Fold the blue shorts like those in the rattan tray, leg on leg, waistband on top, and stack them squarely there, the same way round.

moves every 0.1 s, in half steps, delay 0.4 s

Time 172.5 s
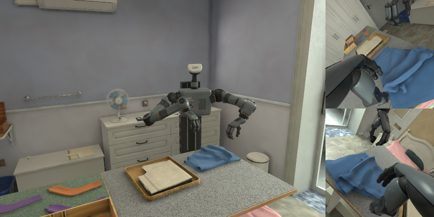C513 R558631646500600500560500420052t517513623i527581625m506581625r484581621e470625699 L623634612499600502595500532044t517484623i526423625m506423625r485423621e677599698

R488494496500472500500 L523490519
R486494497500472500500 L523490519498500501500
R488496496500472500500 L524492521
R488496496500472500500 L524492521500502500500
R490496496500470500500 L524494523e516490519
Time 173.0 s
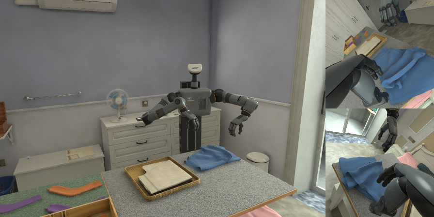C513 R554629645500600500579500439052t517513623i527581625m506581625r484581621e467624701 L628631616500600501595500531044t517484623i526423625m506423625r485423621e682598702

R489496494500470500500 L524494523e519490525
R489496494500472500500 L526494522e519490525
R490498496501474502500 L524496521500502500500
R492498497501478502500 L520496518
R494498496500484500500 L514496514
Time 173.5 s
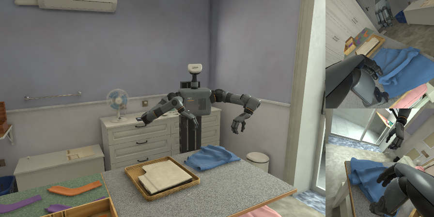C513 R551628644500600500593500463052t517513623i527581625m506581625r484581621e467623701 L634629622500600500595500531044t517483623i526423625m506423625r485423621e687597708

R495500498500488500500 L510498509
hold
L501500502
hold
hold
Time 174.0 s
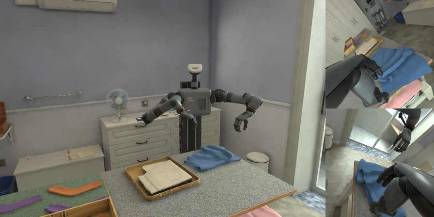C513 R548627643500600500599500484052t517513623i527581625m506581625r484581621e468622698 L640628627500600500595500530044t517484623i526423625m506423625r485423621e691595714

hold
B500500496
B500500488
B500500478
B500500468
R496500500 L496500500 B500500460
B500500453
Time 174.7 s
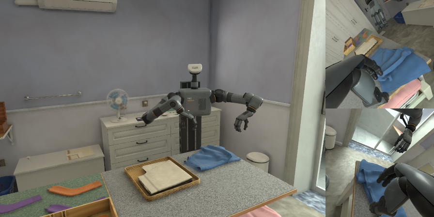C513 R548627643500600500599500487052t517513623i527581625m506581625r484581621e468622698 L641628627500600500596500530044t517484623i526423625m506423625r485423621e692595714

B500500447
B500500441
L497498499 B500500434
R498500501 B500500429
B500500424
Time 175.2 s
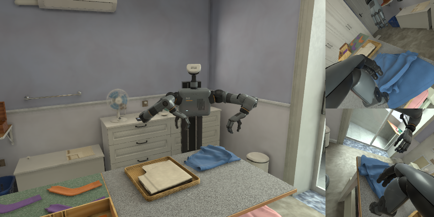C513 R533627647500600500597500475052t517513623i527581625m506581625r484581621e461622711 L623628620500600500598500518044t517484623i526423625m506423625r485423621e684595700

B500500421
R499498503 B500500418
L501500502498500501500 B500500417
R501500502 B500500416
B500500416
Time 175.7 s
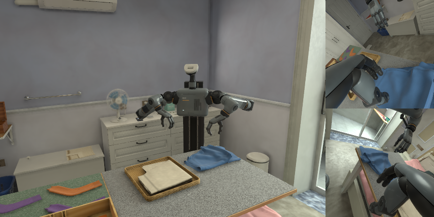C513 R505627660500600500588500452052t517513623i527581625m506581625r484581621e451622741 L585628612500600500600500493044t517484623i526423625m506423625r485423621e664595674

B500500417
B500500420
B500500423
B500500427
B500500432
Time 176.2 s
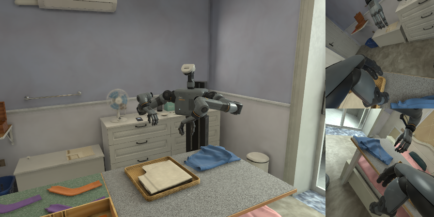C513 R476627686500600500569500427052t517513623i527581625m506581625r484581621e449622779 L538628615500600500593500463044t517484623i526423625m506423625r485423621e633595650

B500500439
B500500445
B500500452
B500500460
R501500497 L502500499 B500500468
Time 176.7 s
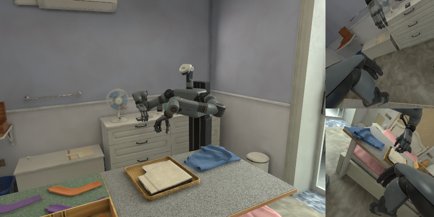C513 R457627716500600500546500411052t517513623i527581625m506581625r484581621e457622813 L497628631500600500579500439044t517483623i526423625m506423625r485423621e598595638

L503500497 B500500476
B500500485
R501498497 L503500497 B500500494
B504500499
B511500501
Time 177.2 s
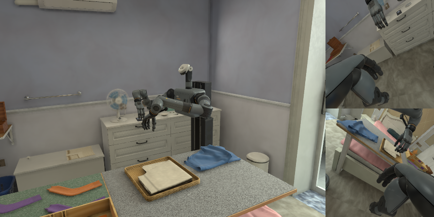C513 R450627736500600500530500405052t517513623i527581625m506581625r484581621e467622831 L475628645499600500567500426044t517483623i526423625m506423625r485423621e576595636

B521500500
B529500500
B538500500
B545500500
B551500500
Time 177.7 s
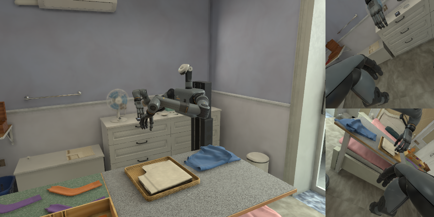C513 R449627738499600500527500404052t517513623i527581625m506581625r484581621e467622833 L471627647499600500565500424044t517484623i526423625m506423625r485423621e571595634

B557500500
B562500500
B566500499
B568500499
B569500499
